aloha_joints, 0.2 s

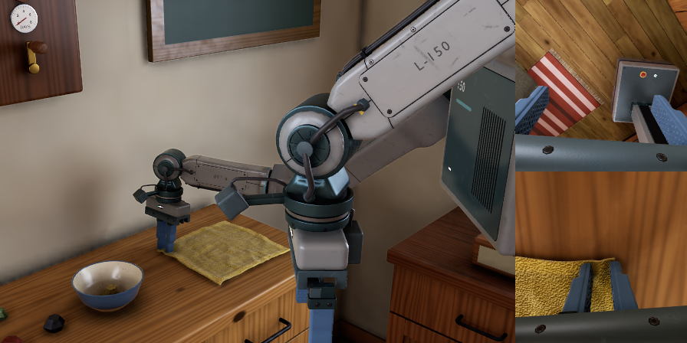R joints 40 21 55 -157 93 -62, 703 -450 17, 9 10 -99, 77 -64 0, 18. L joints -18 144 122 131 -48 25, 450 379 351, 0 0 -100, 0 -100 0, 110. Torso joints 821. Camera 533 936 730, -4 -94 -35, -100 4 1
[-0.306, 2.513, 2.133, 2.289, -0.841, 0.435, 1.00, 0.703, 0.373, 0.953, -2.739, 1.621, -1.083, 0.16, 0.821]

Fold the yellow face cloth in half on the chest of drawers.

[-0.307, 2.515, 2.132, 2.291, -0.840, 0.434, 1.00, 0.705, 0.373, 0.945, -2.740, 1.617, -1.086, 0.13, 0.821]
